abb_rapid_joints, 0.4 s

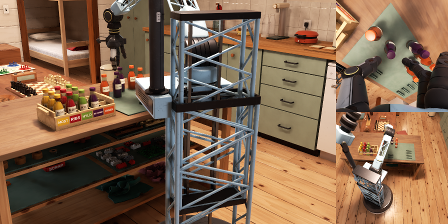R joints 3 44 30 87 -30 53 58, 798 206 1007, 7 -3 -100, 93 -36 8, 55, tips 0 -40 176, 30 122 159, 0 38 178, -30 125 157. Torso joints 543. Base. Camera -1354 562 1464, 90 -28 -33, -30 -96 0
MoveAbsJ [3.0,44.4,30.1,87.2,-29.8,52.7,58.4], vmax, fine, tool0;
g_MoveTo 55.0;
Set_thumb [0.0,-40.5,175.6];
Set_index [30.3,122.3,159.2];
Set_middle [0.0,37.8,178.1];
Set_ring [-30.3,124.6,157.1];
Set_torso [542.9];
Set_base [0.0,0.0,0.0];

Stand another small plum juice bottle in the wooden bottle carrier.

MoveAbsJ [2.1,46.5,28.6,88.0,-30.8,49.8,59.3], vmax, fine, tool0;
g_MoveTo 30.6;
Set_thumb [0.0,-26.9,175.7];
Set_index [30.3,124.9,156.6];
Set_middle [0.0,23.6,178.1];
Set_ring [-30.3,123.9,157.0];
Set_base [0.1,0.0,0.0];
